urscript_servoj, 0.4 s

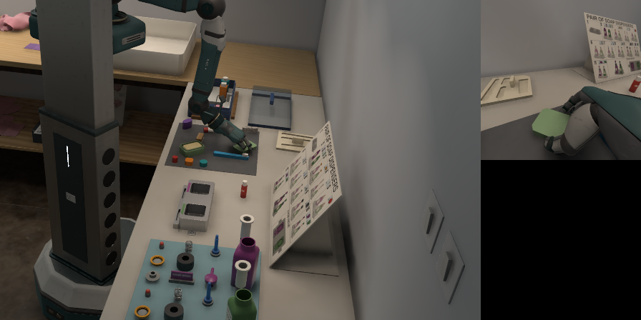R joints 68 86 103 -59 52, 282 -446 16, 58 -17 -80, -29 -96 -1, 31, tips 15 15 124, 15 79 125, 6 43 64. Torso joints 838. Base. Camera -1315 -1311 1026, 76 41 -51, 53 -84 10
servoj([1.1819, 1.4960, 1.8008, -1.0328, 0.9049])
rq_move(172)
set_thumb([0.015, 0.015, 0.124])
set_index([0.015, 0.079, 0.125])
set_middle([0.006, 0.043, 0.064])
set_torso([0.838])
set_base([0.000, 0.000, 0.0000])

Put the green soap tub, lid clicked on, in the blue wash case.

servoj([1.1764, 1.4092, 1.8243, -0.8698, 0.6922])
rq_move(212)
set_thumb([0.015, 0.025, 0.123])
set_index([0.016, 0.070, 0.124])
set_middle([0.006, 0.044, 0.063])
set_base([0.000, 0.000, -0.0003])
